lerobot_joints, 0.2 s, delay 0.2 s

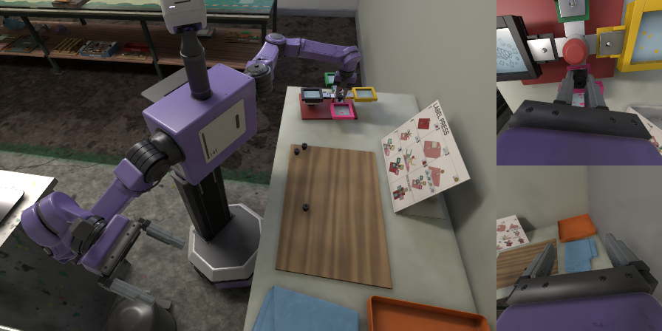R joints -14 62 -109 128 70 96 -32, 400 -414 495, 87 34 -36, 37 -93 3, 94. L joints 96 121 76 89 58 97 50, 210 708 111, 1 -1 -100, 93 37 0, 24. Torso joints 798. Base. Camera 645 -428 986, -45 45 -77, 76 65 -5
{"right_j1.pos": -14.3, "right_j2.pos": 61.5, "right_j3.pos": -108.8, "right_j4.pos": 127.5, "right_j5.pos": 70.2, "right_j6.pos": 96.3, "right_j7.pos": -31.6, "right_grip.pos": 100, "left_j1.pos": 96.1, "left_j2.pos": 121.4, "left_j3.pos": 75.8, "left_j4.pos": 88.6, "left_j5.pos": 57.9, "left_j6.pos": 97.1, "left_j7.pos": 49.7, "left_grip.pos": 25, "t1.pos": 798.3, "forward.pos": 0.0, "left.pos": 0.0, "turn_left.pos": 0.0}

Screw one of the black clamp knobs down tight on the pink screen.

{"right_j1.pos": -14.3, "right_j2.pos": 61.6, "right_j3.pos": -108.8, "right_j4.pos": 127.5, "right_j5.pos": 70.3, "right_j6.pos": 96.4, "right_j7.pos": -31.6, "right_grip.pos": 100, "left_j1.pos": 89.8, "left_j2.pos": 120.8, "left_j3.pos": 78.3, "left_j4.pos": 88.8, "left_j5.pos": 62.8, "left_j6.pos": 93.1, "left_j7.pos": -6.4, "left_grip.pos": 19, "t1.pos": 798.1, "forward.pos": 0.0, "left.pos": 0.0, "turn_left.pos": 0.0}
